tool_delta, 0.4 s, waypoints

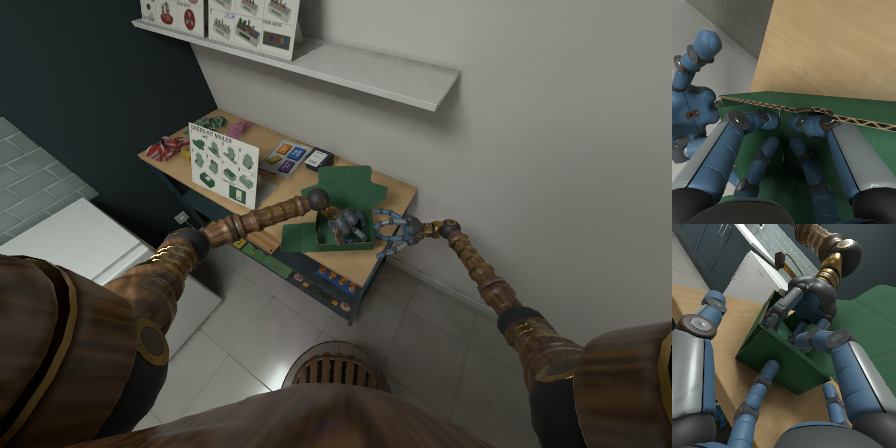R 176 789 510, -99 13 5, 5 1 100, 195, tips 0 -113 179, 35 0 179, 7 102 179, -25 0 180. L 101 828 514, 59 81 -3, -60 41 -68, 29, tips 0 24 179, 25 0 179, 0 -24 178, -25 0 179. Base. Head 5 55. Camera 859, 0 82 57, 100 0 0

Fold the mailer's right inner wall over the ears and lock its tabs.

R501508501503500500499t500500500i500500500m500506499r499500498 L498502506500500500503t500501500i500500500m500497501r501500499 B500500500
